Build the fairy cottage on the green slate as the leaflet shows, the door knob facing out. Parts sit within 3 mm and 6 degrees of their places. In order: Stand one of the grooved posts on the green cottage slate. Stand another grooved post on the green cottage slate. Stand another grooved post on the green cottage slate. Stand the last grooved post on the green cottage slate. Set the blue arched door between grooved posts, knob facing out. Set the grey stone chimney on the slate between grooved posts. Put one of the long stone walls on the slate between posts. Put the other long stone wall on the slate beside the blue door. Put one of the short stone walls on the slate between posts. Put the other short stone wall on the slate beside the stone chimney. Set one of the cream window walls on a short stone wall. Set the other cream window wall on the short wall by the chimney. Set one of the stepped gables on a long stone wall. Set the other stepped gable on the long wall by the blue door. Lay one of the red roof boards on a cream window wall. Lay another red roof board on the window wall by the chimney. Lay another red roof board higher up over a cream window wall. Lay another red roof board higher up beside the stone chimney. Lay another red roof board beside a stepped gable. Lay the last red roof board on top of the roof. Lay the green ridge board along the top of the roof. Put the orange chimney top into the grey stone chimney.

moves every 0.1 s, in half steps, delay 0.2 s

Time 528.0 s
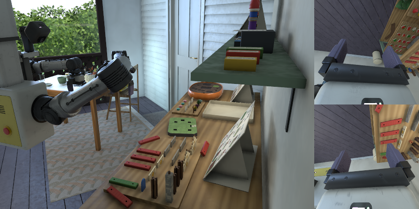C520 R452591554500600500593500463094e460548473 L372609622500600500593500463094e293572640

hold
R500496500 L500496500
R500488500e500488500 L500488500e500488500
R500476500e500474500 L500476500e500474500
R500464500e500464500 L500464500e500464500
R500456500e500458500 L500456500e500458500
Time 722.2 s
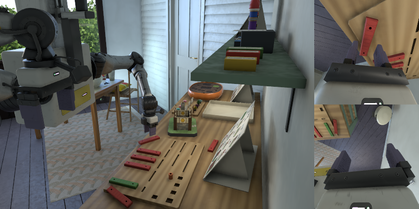C520 R442548372500600500473500404094e362505357 L485657565500600500555500416044e463564629

L498510501
hold
hold
hold
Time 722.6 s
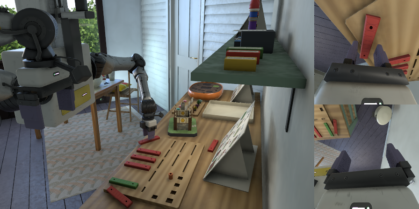C520 R442548372500600500473500404094e362505357 L485660565500600500554500416044e464566628

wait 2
L502508499
L502518499
L500524500
L501526502
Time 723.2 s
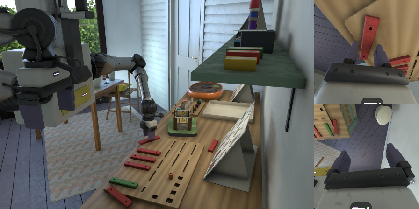C520 R442548372500600500473500404094e362505357 L485662565500600500554500416044e465567628

L501520502
L502510499
hold
hold
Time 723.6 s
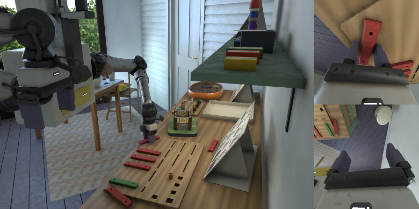C520 R442548372500600500473500404094e362505357 L485666565500600500554500416044e467569626

L498500501500500500460
L498500501500500500460
L500500500500500500460
hold
L500500500500500500465
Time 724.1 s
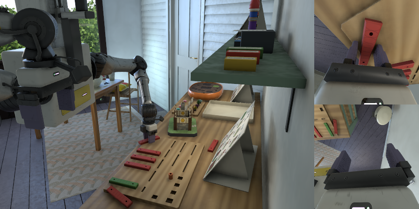C520 R442548372500600500473500404094e362505357 L485666565500600500554500416039e467569626

hold
hold
hold
hold
hold
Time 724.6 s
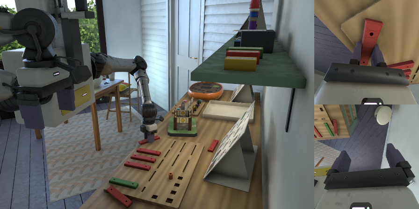C520 R442548372500600500473500404094e362505357 L485666565500600500554500416027e467569626

L500490500
L501476502
L508458504500502500500
L518446509500506500500
L540448524500514500500
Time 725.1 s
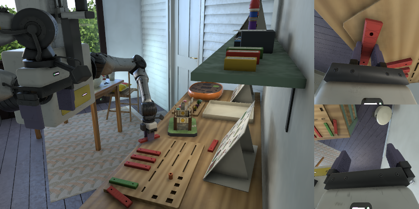C520 R442548372500600500473500404094e362505357 L486659566500600500553500415027e465566628

L562452538500524500500
L576452548500528500500
L580450550500530500500
L582448550500532500500
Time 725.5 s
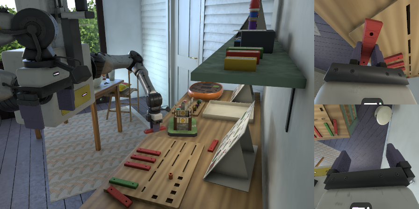C520 R442548372500600500473500404094e362505357 L498649573500600500540500408027e460560631

L584448549500532500500
L584450552500532500500
L584452552500532500500
L582456550502532499500
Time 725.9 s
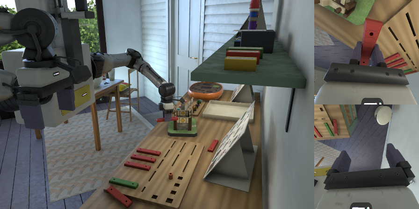C520 R442548372500600500473500404094e362505357 L516638584500600499516499401027e459558632

L579466548502532499500
L565484538502526499500
L546502529500518500500
L525518515500510500500e518502490
